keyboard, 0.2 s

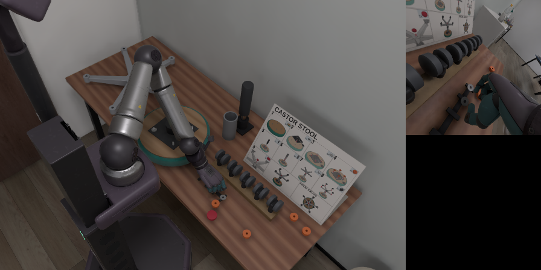R 55 1261 759, 0 100 0, 78 0 -62, 16, tips 17 25 106, 17 69 108, 6 43 74, -10 41 66, -22 39 59. Base. Camera 1307, 1 77 64, 100 -1 0

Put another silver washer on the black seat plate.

> f9
